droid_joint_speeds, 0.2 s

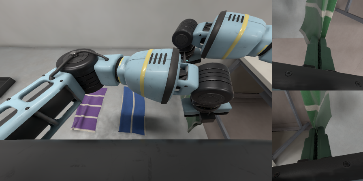R joints 125 34 -103 92 86 -103 -120, 537 -258 956, -3 -40 -91, 6 91 -40, 3. L joints 112 -14 -87 94 80 -72 105, 307 -242 956, -2 -39 -92, -7 -92 39, 3. Torso joints 413. Base. Head 0 55. Camera 182 -1 1308, 57 0 -82, 0 -100 0

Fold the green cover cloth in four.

[-0.06, -0.22, -0.14, -0.04, -0.05, 0.05, 0.05, 0.96, -0.13, 0.15, -0.13, 0.26, -0.24, 0.16, 0.29, 1.00, 0.003, 0.000, 0.000, 0.00, 0.00, 0.00]
